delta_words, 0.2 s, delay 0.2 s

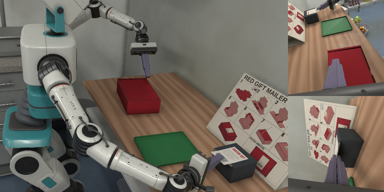R 334 669 874, 69 9 72, -9 100 -4, 0. L 77 592 1386, 22 71 -67, -96 4 -27, 0. Base. Camera 748, 5 45 89, 100 -10 0

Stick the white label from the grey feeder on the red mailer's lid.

R right 9 up 41 away 4 tipaway 1 tipright 1 open 1 L right 1 open 1 B500500500
